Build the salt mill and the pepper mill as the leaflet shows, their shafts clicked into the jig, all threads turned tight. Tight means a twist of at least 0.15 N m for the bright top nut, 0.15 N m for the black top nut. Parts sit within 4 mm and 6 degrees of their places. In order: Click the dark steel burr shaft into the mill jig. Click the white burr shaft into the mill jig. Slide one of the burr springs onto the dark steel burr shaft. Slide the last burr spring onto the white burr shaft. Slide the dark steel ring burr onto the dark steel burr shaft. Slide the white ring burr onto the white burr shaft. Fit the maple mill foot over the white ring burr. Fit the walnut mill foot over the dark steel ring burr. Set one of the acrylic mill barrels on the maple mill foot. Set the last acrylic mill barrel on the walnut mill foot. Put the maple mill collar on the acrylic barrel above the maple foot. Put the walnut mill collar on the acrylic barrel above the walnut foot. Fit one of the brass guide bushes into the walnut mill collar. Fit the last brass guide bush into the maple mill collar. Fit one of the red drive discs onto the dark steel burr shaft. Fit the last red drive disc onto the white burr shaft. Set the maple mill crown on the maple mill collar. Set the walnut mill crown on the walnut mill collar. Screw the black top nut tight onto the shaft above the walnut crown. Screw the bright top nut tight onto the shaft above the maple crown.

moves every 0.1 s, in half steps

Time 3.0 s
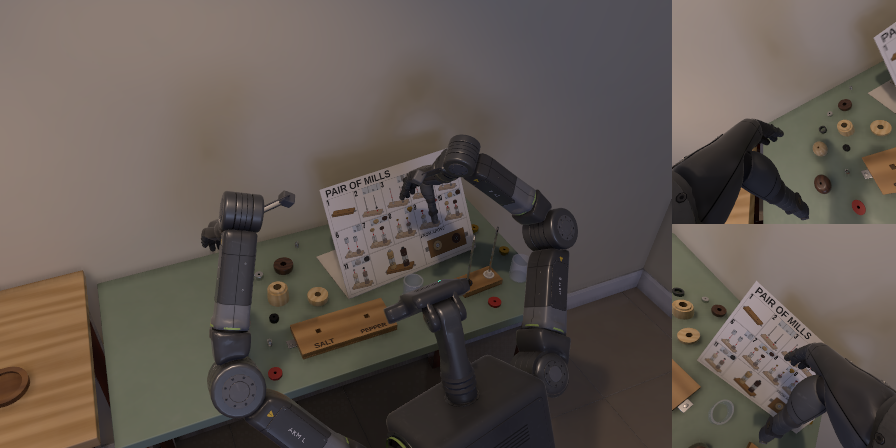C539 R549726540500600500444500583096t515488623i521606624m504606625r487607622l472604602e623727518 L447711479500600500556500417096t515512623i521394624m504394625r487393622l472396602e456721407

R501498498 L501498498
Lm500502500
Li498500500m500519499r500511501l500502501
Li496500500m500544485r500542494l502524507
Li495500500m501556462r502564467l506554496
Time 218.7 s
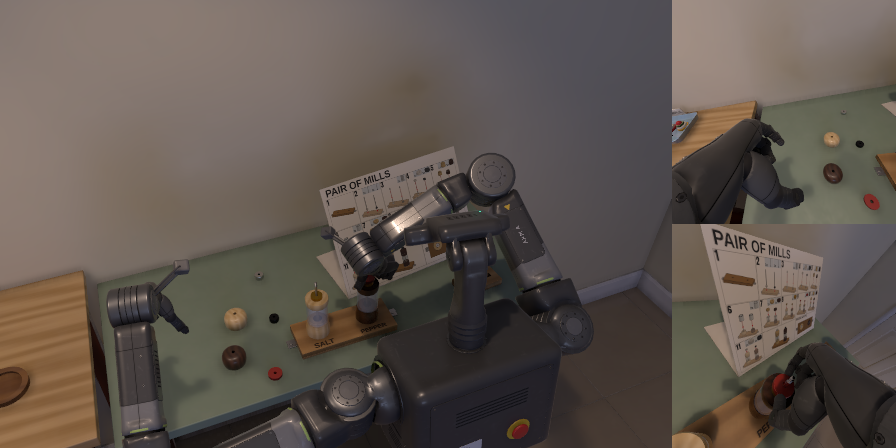C539 R517756507484598512558500581017t518524607i517568608m506545563r490542556l478542551e579682505 L416728455531592524562499422048t515496624i515411625m507456574r490460566l478461560e434728362

R502506500
hold
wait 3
Lt500504500i499495500
Lt500509500i499489500
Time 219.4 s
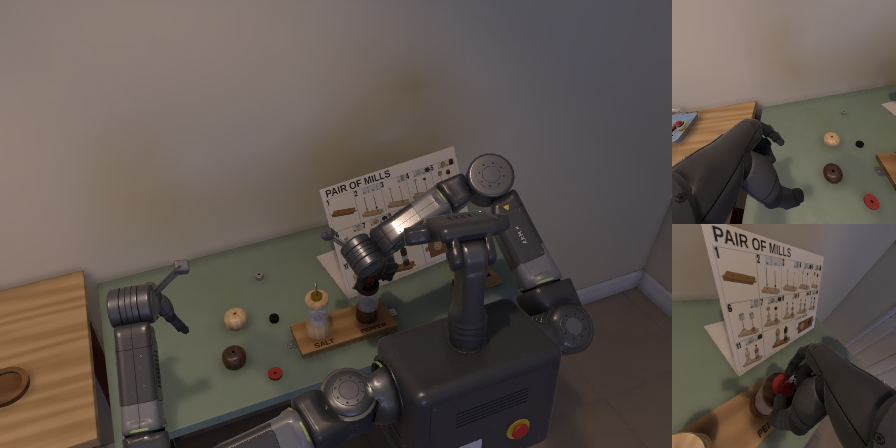C539 R517756507484598512558500581017t518524607i517568608m506545563r490542556l478542551e579682505 L416728455531592524562499422049t515497624i515410626m507456574r490460566l478461560e434728362

Lt500514499i500486498
Lt501512499i501489498
hold
hold
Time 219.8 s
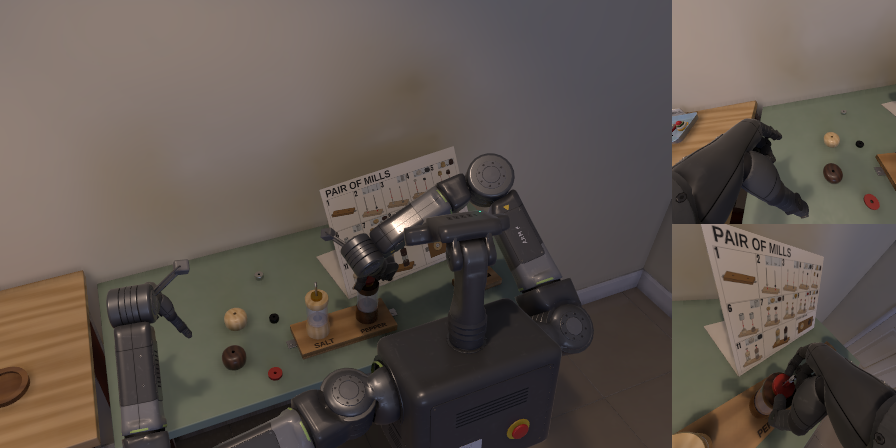C539 R517756507484598512558500581017t518524607i517568608m506545563r490542556l478542551e579682505 L416728455531592524562499422070t515511623i515396624m507456574r490460566l478461560e434728362

Lt500501500
hold
R504500499500498500500t499502499i500497499 L506502501500502500500t499495501i499505501
R504500499500496500500t501500500i500499500 L514510503500504502500t500489502i500511502
R502498500500494500500t500499500i500501500 L523522506498510502500t500486501i500511501
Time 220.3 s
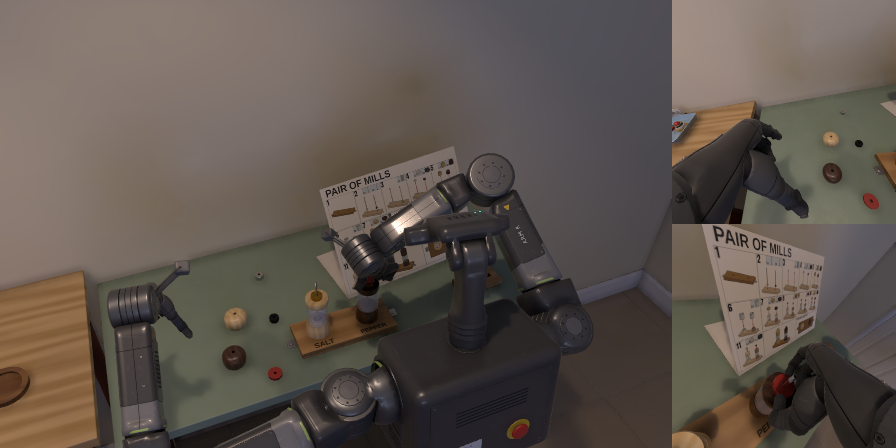C539 R517756507484598511557500582017t518524607i517568608m506545563r490542556l478542551e579682505 L417729455531592524561499421065t515508624i515400625m507456574r490460566l478461560e434728361

R502498500t500498500i500502500 L533534508497514504500t500488500i500512497
R502494500t499497500i500502500e499492494 L541544511497518504500t500493500i500512491
R504486499t499497500i500503500 L548554513497522506500i500513484
R509468496500502500500t498494500i499507499m500499504r500500503l500499503 L554560514497526506500t500500497i501510485
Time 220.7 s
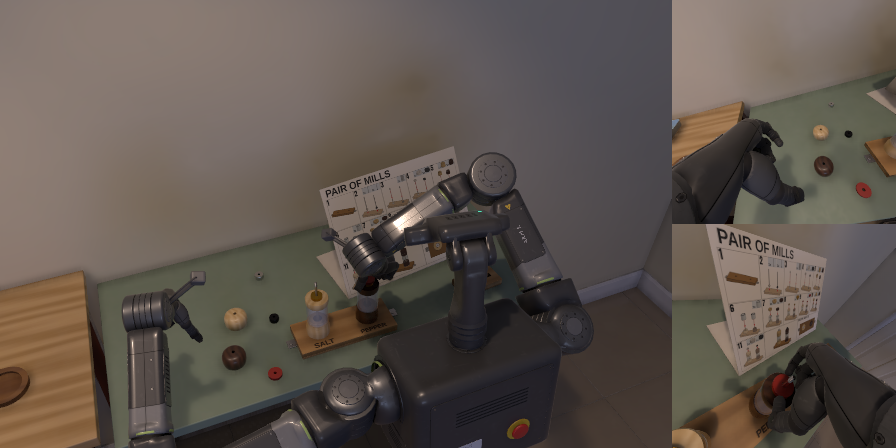C539 R517756507484598511556500583022t518521607i517571608m506545563r490542556l478542551e580681505 L424737457531593518552499415044t515496625i515418617m507456574r490460566l478461560e436729359

R513450494500504500500m500499507r500499504 L558564515497526508500t500496493i500503492
R529438499500502500500t499497500m500498507r500498508l501498506 L560566515497526508500t500490486i500502497
R550436507502496502500m500500506 L560566515497526508500t500489484
R574438518502488502500m500500505l500500503 L560566515497526506500t500493492
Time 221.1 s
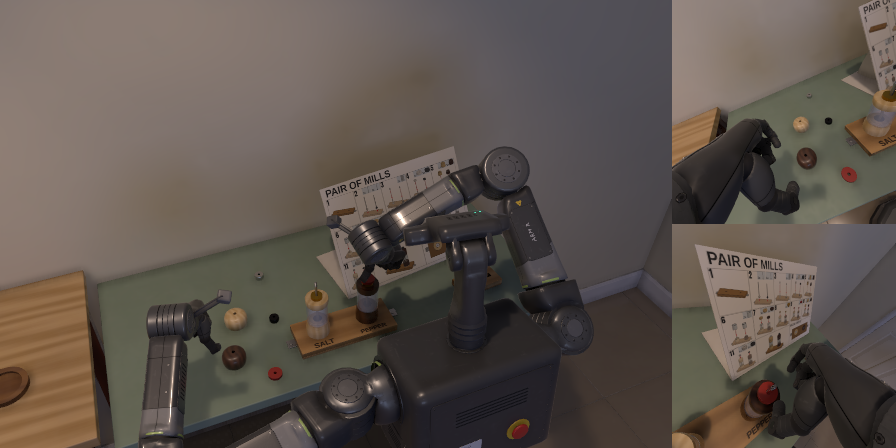C539 R522746507483598511556500583028t516517607i516577607m506543571r490540563l479540556e587676504 L434750459529595511537499407032t516486613i516422608m507456574r490460566l478461560e437728357

R595442527503482505500r500500502l500500502 L560566517499526508500t500499503i501505499m500500498r500500499l501500499
R608448534503480505500r500500502l500500502 L560564517499526508500t500499497i500501500m499500500r500500501l501500500
R613452537501478504500e656502504 L558566517499528508500t499499499i500502500r499500500e492504513
R614456541501478504500e664516495 L558566515499528506500t500501496i500498500m500500501r500500501
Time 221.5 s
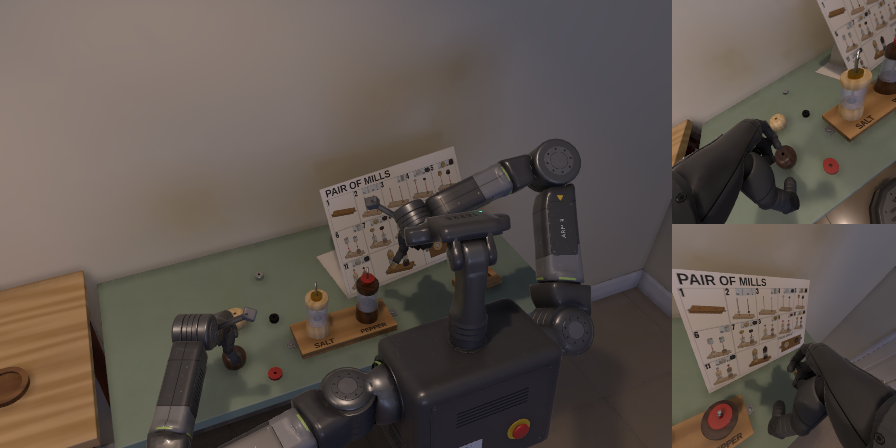C539 R540735513479597511545500589029t516517607i516577607m506543574r490540566l479540559e613674506 L445763462526596505520499402028t516483609i516425607m506457574r490460566l479461559e436728359

R616462544501478504500 L556564514501526506500t500502501i500499500
R618470546503480505500 L553560512501524506500t501499497i500498500
R618474546503480505500 L548552513499520506500
R618482546503482505500 L539540509499516506500
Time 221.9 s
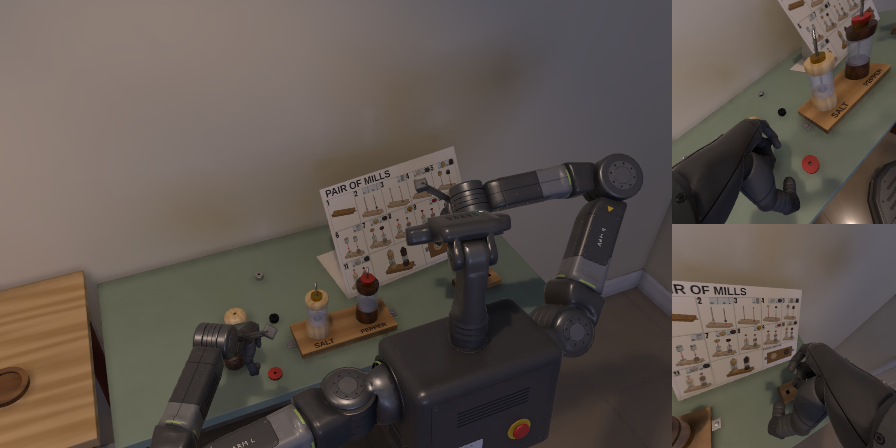C539 R562729521474596509532500595029t516517607i516577607m506543574r490540566l479540559e645684503 L455775465522597501504500400028t516483607i516423607m506456574r490460566l479461560e434728363

R620488546501480506500e643598451 L529530507499512504500t500500499
R620496546501482506500e633606441 L520520504502508502500
R620504542501482506500e614612433
R621514540501482504500 L504502503500502500500
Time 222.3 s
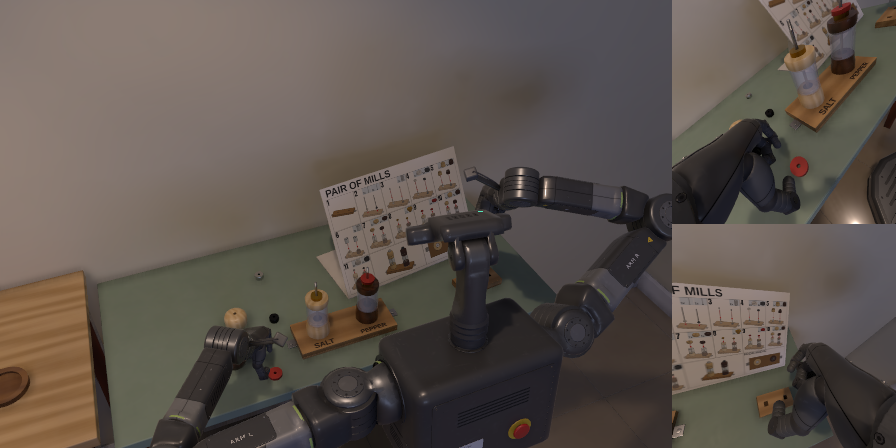C539 R584728529469595506520501598029t516517607i516577607m506543574r490540566l479540559e670704493 L459780465521598500498500400028t516483607i516423607m506456574r490460566l479461560e432728365

R621520538501480504500
R619528538501482504500
R618534534501482504500
R617542529501482504500
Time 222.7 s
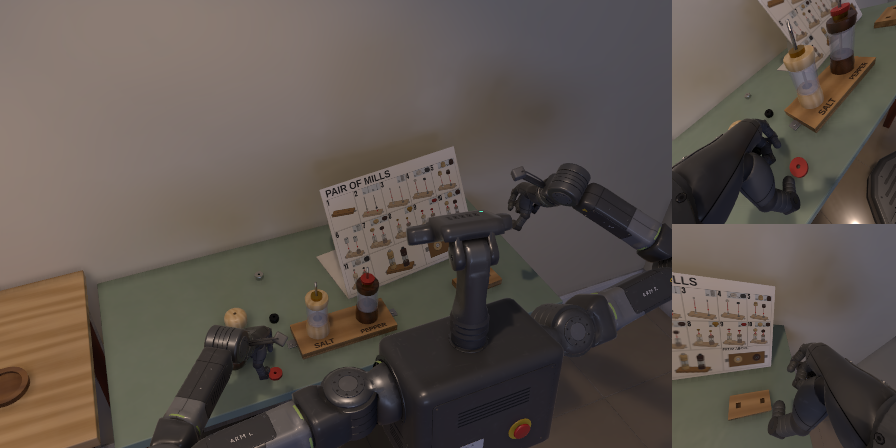C539 R607733536465594502508501600029t516517607i516577607m506543574r490540566l479540559e683726478 L459780466521598499497500400028t516483607i516423607m506456574r490460566l479461560e432728366

R613548525501482504500e527594421
R610554522501484504500e515586431
R604556519501484504500e507574440
R589550514500486502500e502554454
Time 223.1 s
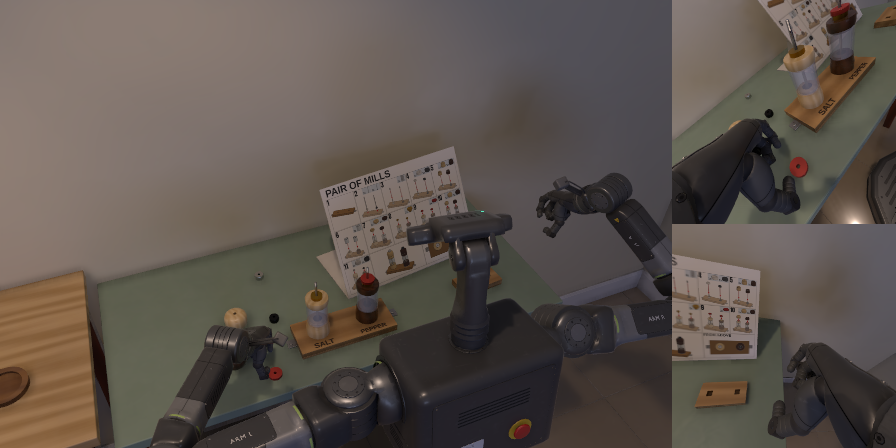C539 R628743540462592499497500600029t516517607i516577607m506543574r490540566l479540559e687742464 L459780466521598499497500400028t516483607i516423607m506456574r490460566l479461560e432728366

R563536510500490502500
R535520506
hold
hold
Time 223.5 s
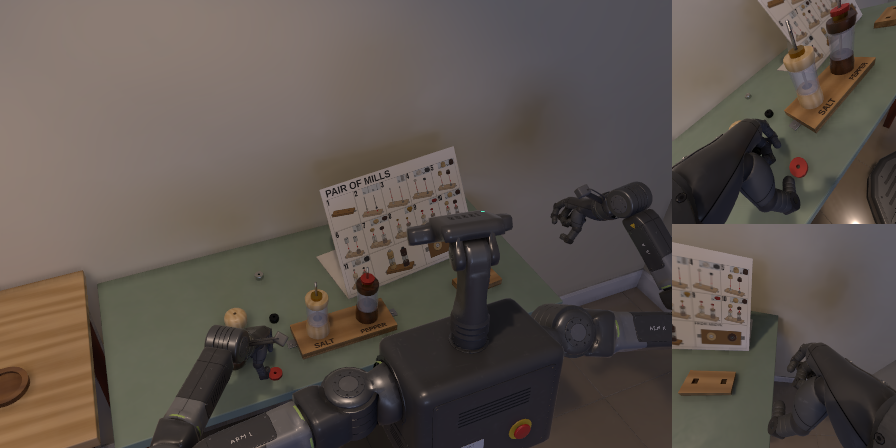C539 R637748541461592497492500600029t516517607i516577607m506543574r490540566l479540559e687747460 L460780466520598499497500400028t516483607i516423607m506456574r490460566l479461560e432728366

R498498502
hold
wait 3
R496500501
hold
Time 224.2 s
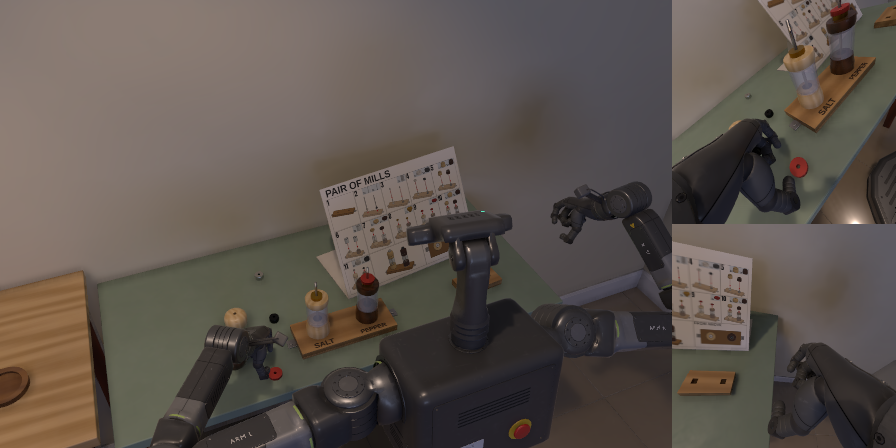C539 R637748542461592497493500600029t516517607i516577607m506543574r490540566l479540559e687747460 L460780466521598499497500400028t516483607i516423607m506456574r490460566l479461560e432728366

hold
R498498502
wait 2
L500502500
L500506500
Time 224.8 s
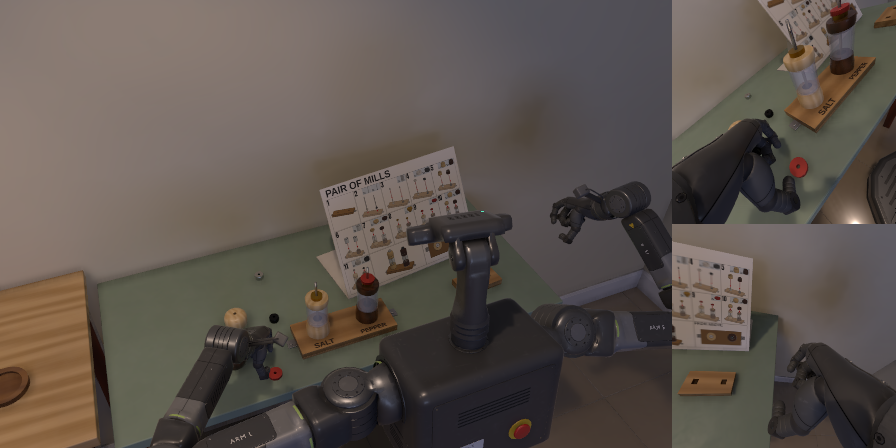C539 R636748542461592497493500600029t516517607i516577607m506543574r490540566l479540559e687746460 L460780466521598499497500400028t516483607i516423607m506456574r490460566l479461560e432728366

L500510500
L500512500
L502512502
L502512502
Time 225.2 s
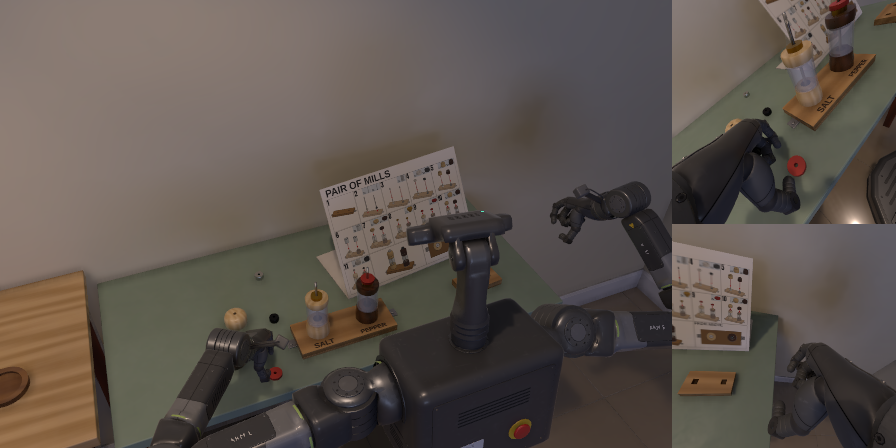C539 R636748542461592497493500600029t516517607i516577607m506543574r490540566l479540559e687746460 L460782466520598499497500400028t516483607i516423607m506456574r490460566l479461560e432728366

L502512502
L502514500
L502514500
L502512500
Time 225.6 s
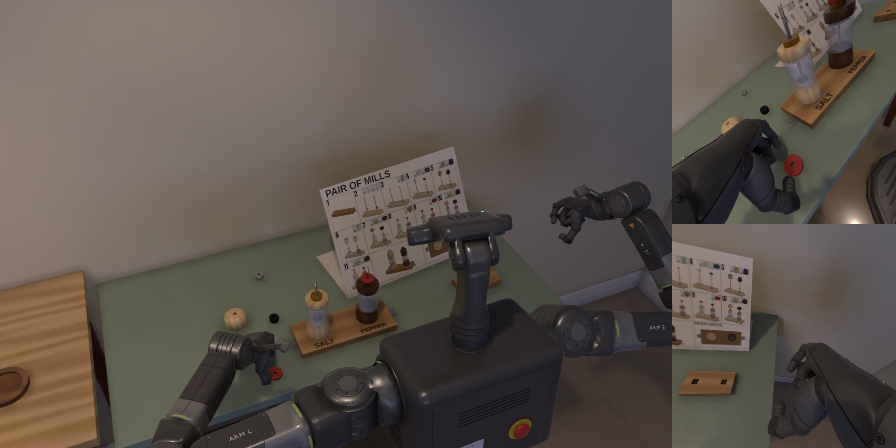C539 R636748542461592497493500600029t516517607i516577607m506543574r490540566l479540559e687746460 L461785466521598499497500400028t516483607i516423607m506456574r490460566l479461560e432728366

L500512502
L500512502
L502512500
L502512500
